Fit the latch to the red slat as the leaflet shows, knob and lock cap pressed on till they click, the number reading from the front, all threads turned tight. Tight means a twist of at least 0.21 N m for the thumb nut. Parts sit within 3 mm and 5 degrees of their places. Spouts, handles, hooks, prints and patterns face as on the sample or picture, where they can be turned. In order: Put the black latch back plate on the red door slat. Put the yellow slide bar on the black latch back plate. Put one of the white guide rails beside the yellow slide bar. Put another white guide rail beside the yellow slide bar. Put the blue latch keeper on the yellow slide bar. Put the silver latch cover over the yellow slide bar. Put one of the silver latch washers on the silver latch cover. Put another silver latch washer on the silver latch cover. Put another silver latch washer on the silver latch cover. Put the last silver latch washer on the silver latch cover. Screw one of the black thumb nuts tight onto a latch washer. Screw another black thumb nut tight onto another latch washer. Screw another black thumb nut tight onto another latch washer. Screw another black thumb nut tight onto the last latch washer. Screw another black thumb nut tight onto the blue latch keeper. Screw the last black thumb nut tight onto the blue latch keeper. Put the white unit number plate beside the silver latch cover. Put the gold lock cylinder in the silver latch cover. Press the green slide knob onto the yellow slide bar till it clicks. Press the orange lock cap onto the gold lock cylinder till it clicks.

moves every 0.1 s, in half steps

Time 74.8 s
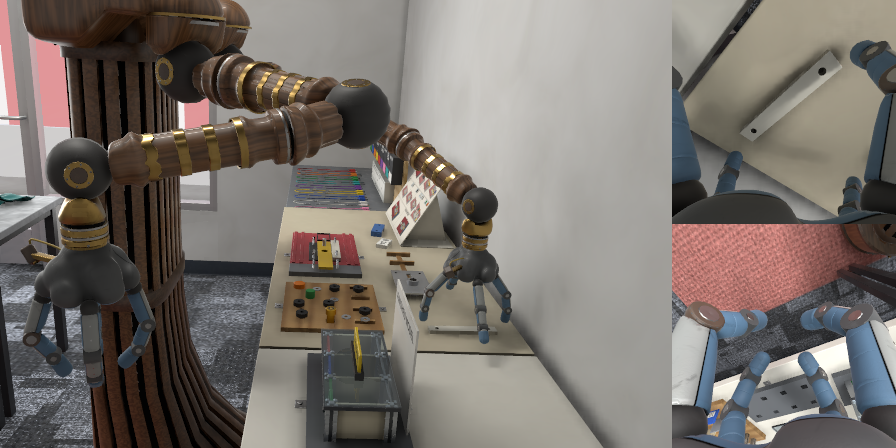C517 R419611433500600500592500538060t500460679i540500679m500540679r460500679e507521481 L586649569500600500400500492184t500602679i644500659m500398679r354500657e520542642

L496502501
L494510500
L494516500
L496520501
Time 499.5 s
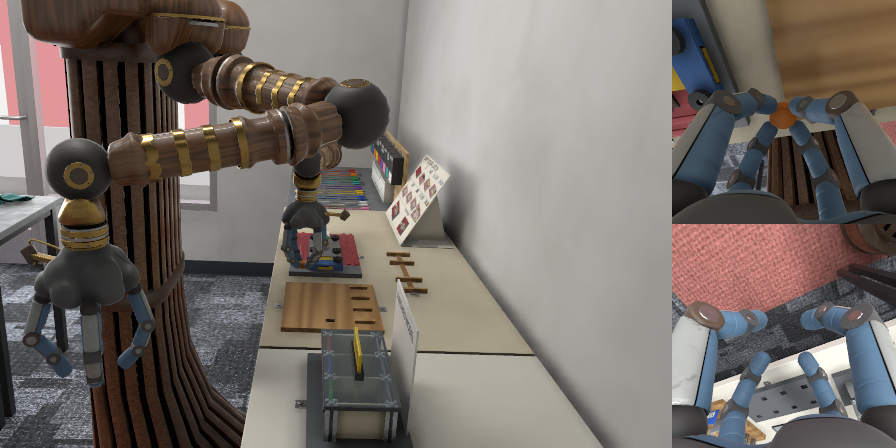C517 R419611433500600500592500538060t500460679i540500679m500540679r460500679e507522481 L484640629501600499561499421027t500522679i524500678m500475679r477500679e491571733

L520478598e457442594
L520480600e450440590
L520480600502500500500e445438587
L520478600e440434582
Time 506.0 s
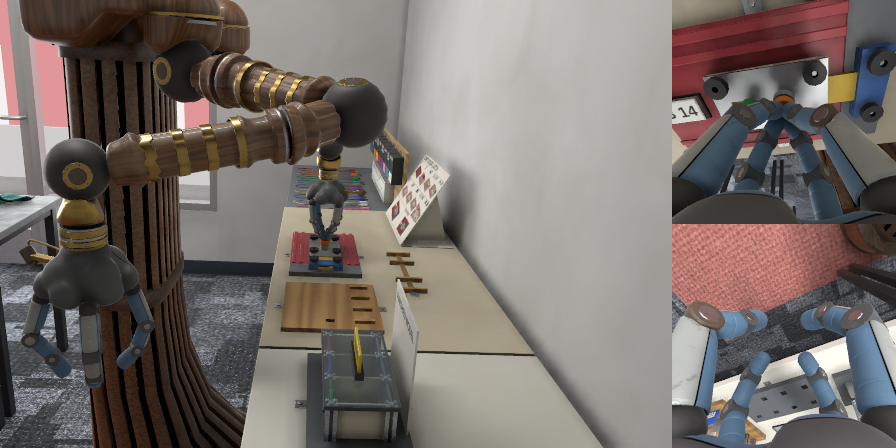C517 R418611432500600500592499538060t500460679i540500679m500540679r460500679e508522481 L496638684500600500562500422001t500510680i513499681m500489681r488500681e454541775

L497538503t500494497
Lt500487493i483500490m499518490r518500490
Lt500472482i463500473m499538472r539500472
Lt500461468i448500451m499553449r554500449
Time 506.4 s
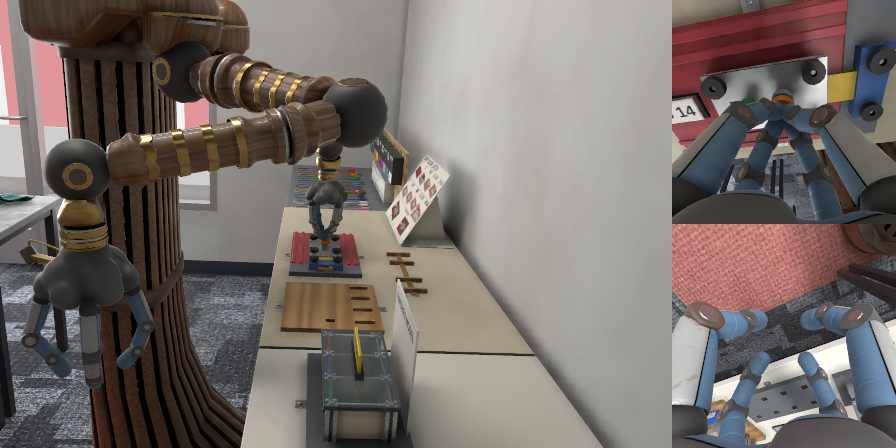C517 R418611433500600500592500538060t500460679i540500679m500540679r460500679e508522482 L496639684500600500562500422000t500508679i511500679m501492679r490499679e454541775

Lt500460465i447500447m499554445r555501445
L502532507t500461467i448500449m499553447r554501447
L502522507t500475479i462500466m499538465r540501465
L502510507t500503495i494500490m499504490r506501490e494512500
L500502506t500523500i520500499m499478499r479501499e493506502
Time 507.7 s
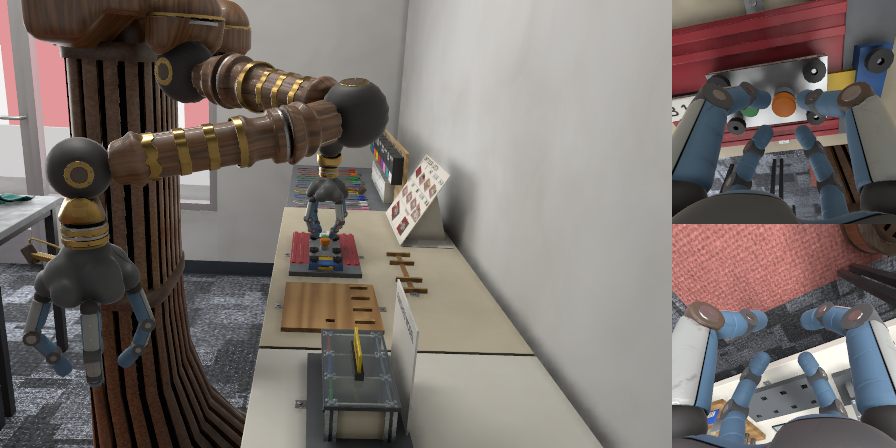C517 R419611433500600500592500538060t500460679i540500679m500540679r460500679e507522481 L496636685500600500563500422047t500534679i534500679m500467679r466500679e453540776

L498496501
hold
hold
hold
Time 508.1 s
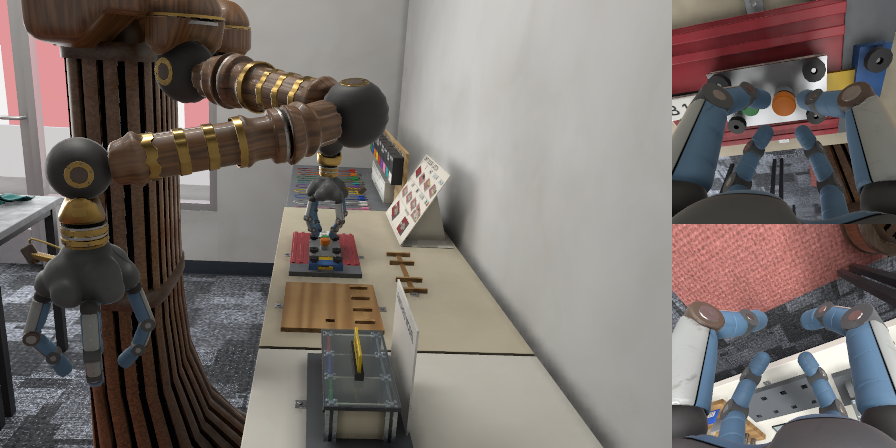C517 R419611433500600500592500538060t500460679i540500679m500540679r460500679e507522481 L496636685500600500563500422047t500534679i534500679m500467679r466500679e453540776

L499486506500496500500
L498472514500490500500
L498462532500482500500
L497458553500474500500
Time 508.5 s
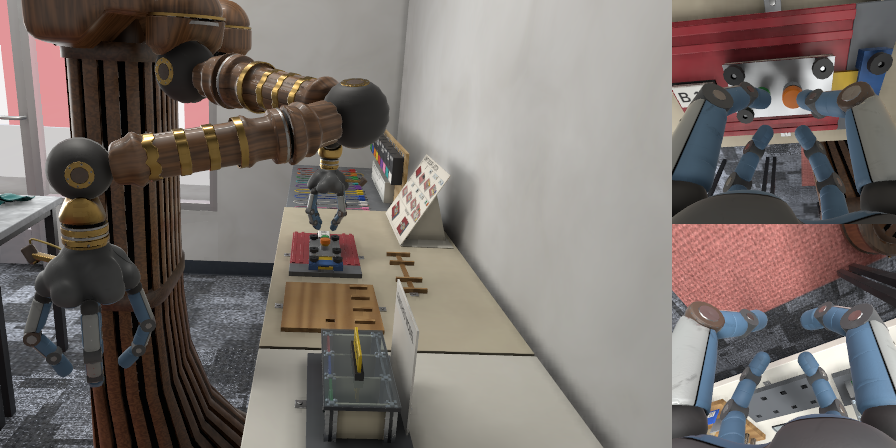C517 R419611433500600500592500538060t500460679i540500679m500540679r460500679e507522481 L496629689500600500570500429047t500534679i534500679m500467679r466500679e449536778

L497458576500464500500
L497460592500456500500e404470527
L496462604500448500500
L498464607500444500500
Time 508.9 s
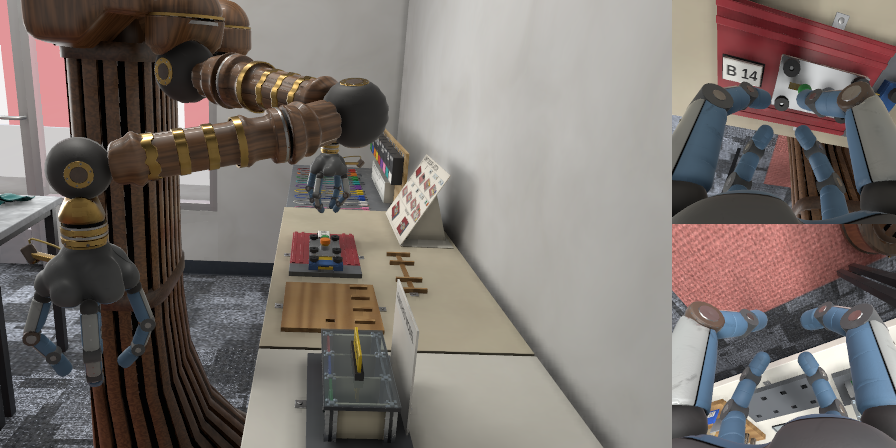C517 R419611433500600500592500538060t500460679i540500679m500540679r460500679e507522481 L496620710500600500591500458047t500534679i534500679m500467679r466500679e429529784

L499464607500442500500
L500464605500440500500
L498462605502440500500
L496462604502440500500e435482498
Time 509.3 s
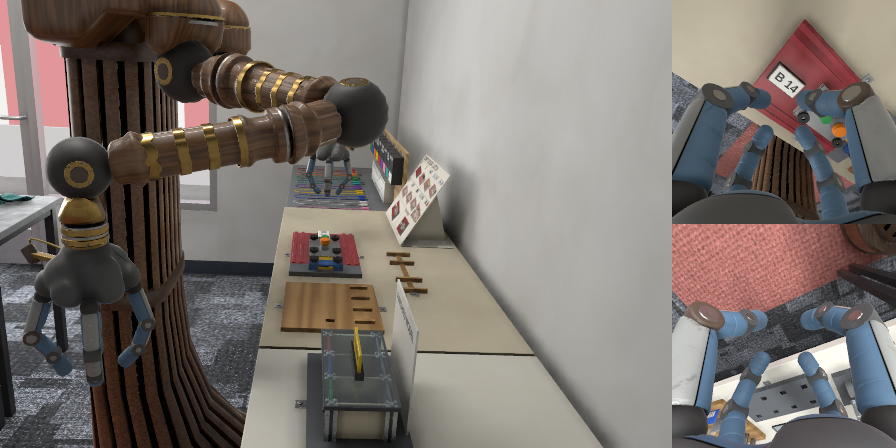C517 R419611433500600500592500538060t500460679i540500679m500540679r460500679e507522481 L496612733500600499600500503047t500534679i534500679m500467679r466500679e409522785

L497464602502438500500e443490496
L499464603502438500500
L498464605502440500500
L498464607502442500500
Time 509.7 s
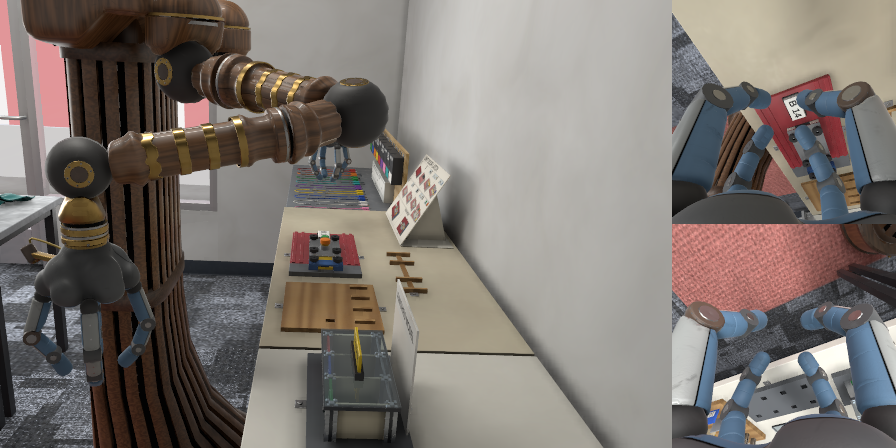C517 R419611433500600500592500538060t500460679i540500679m500540679r460500679e508522481 L496604757500600499588501548047t500534679i534500679m500467679r466500679e397519784

L498462607500442500500
L499462603500444498500
L496466598502452499500
L498472590502458500500
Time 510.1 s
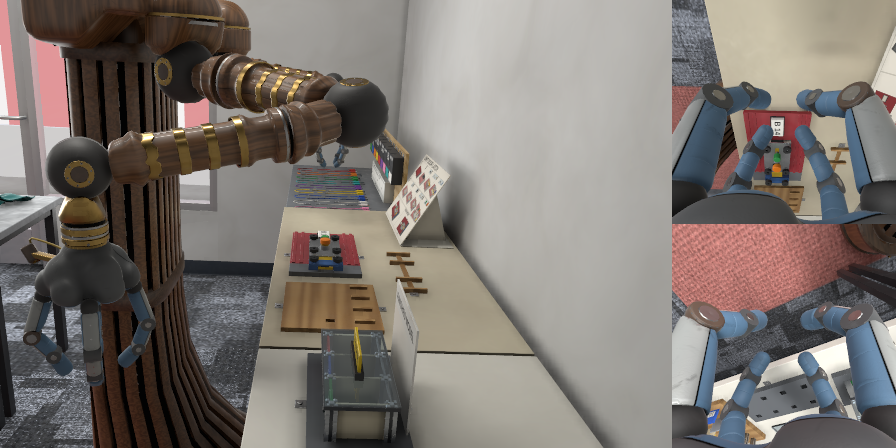C517 R419611433500600500592500538060t500460679i540500679m500540679r460500679e508522481 L496597777500600499565500576047t500534679i534500679m500467679r466500679e392515783

L497484576502466500500e500500500
L499498560502476500500
L499512537502484500500
L497518520502488500500
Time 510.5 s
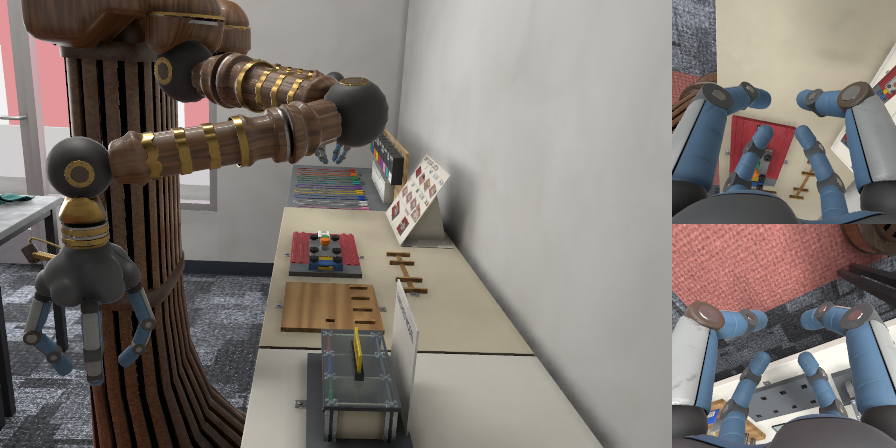C517 R419611433500600500592500538060t500460679i540500679m500540679r460500679e508522481 L496597791500600499547501588047t500534679i534500679m500467679r466500679e392515783

L496512507
hold
hold
L499498498
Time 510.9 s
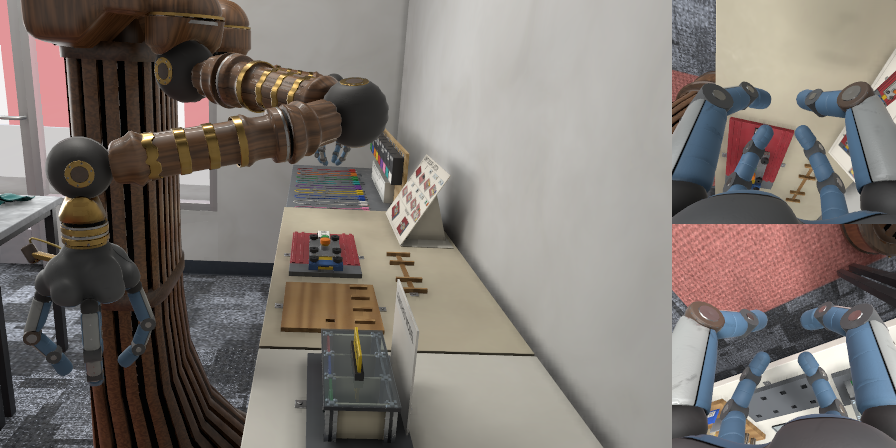C517 R419611433500600500592500538060t500460679i540500679m500540679r460500679e508522481 L495598791500600500545500589047t500534679i534500679m500467679r466500679e392516783

hold
L499498498
L499498496
hold
hold
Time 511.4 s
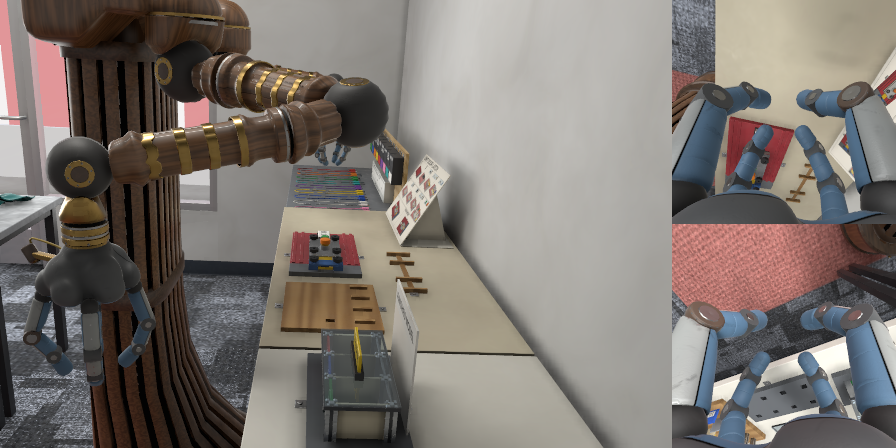C517 R419611433500600500592500538060t500460679i540500679m500540679r460500679e508522481 L496598791500600500545500589047t500534679i534500679m500467679r466500679e392516783

L498498500
hold
hold
hold
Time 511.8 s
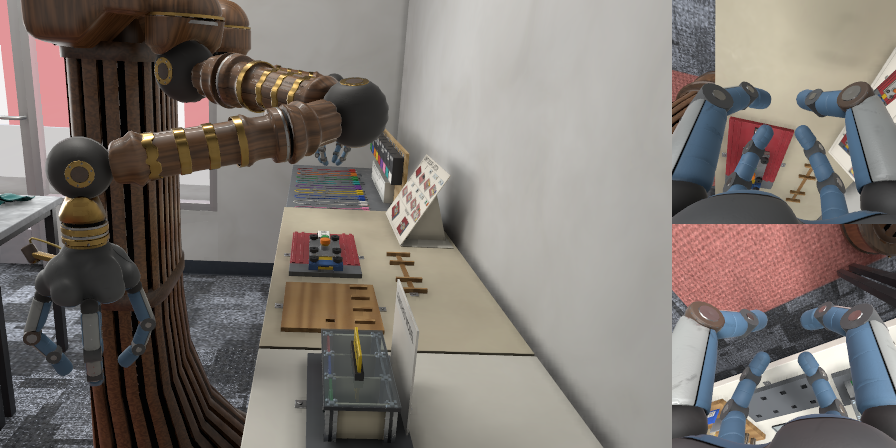C517 R419611433500600500592500538060t500460679i540500679m500540679r460500679e508522481 L496598791500600500545500589047t500534679i534500679m500467679r466500679e392516783

hold
hold
hold
hold
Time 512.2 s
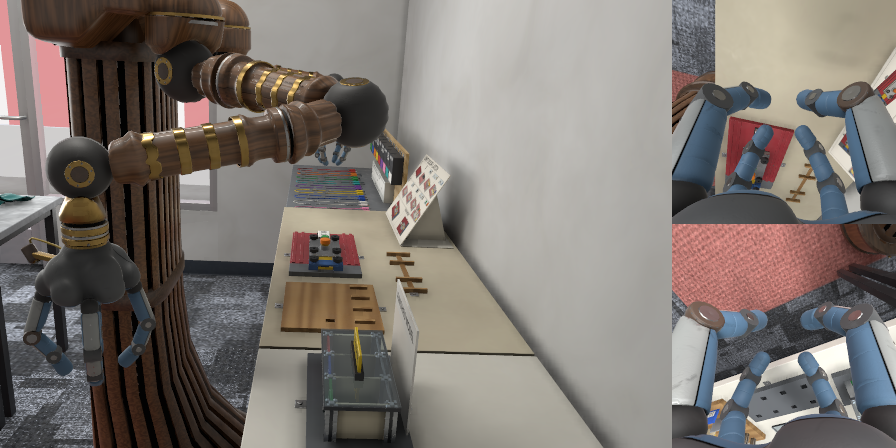C517 R419611433500600500592500538060t500460679i540500679m500540679r460500679e508522481 L496598791500600500545500589047t500534679i534500679m500467679r466500679e392516783

done
